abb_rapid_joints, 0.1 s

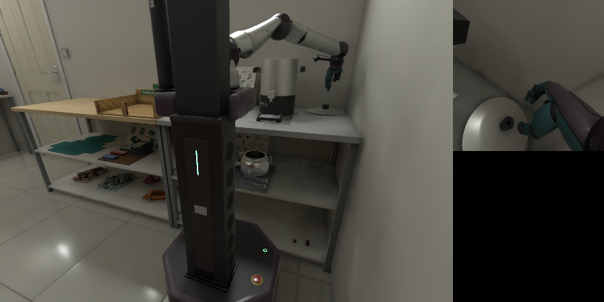R joints 24 70 -39 42 84 52 -72, 728 -381 929, 17 0 -99, 99 1 17, 48, tips 15 15 124, 24 78 125, 6 79 125, -10 40 66, -22 39 60. Torso joints 664. Base. Camera -664 -300 1044, 86 35 -37, 37 -93 -2
MoveAbsJ [24.3,70.2,-39.3,42.1,83.5,52.3,-71.9], vmax, fine, tool0;
g_MoveTo 47.8;
Set_thumb [14.8,15.5,124.4];
Set_index [23.5,78.0,125.1];
Set_middle [5.8,78.6,125.4];
Set_ring [-10.0,39.9,65.5];
Set_little [-21.5,39.1,59.6];
Set_torso [664.3];
Set_base [0.0,0.0,0.0];

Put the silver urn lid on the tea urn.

MoveAbsJ [24.4,70.4,-39.2,42.0,83.6,52.2,-72.1], vmax, fine, tool0;
g_MoveTo 48.1;
Set_thumb [15.0,15.2,124.4];
Set_index [23.5,78.1,125.1];
Set_middle [5.8,78.7,125.4];
Set_ring [-10.0,39.9,65.7];
Set_little [-20.9,39.1,59.0];
Set_base [0.1,0.0,0.0];
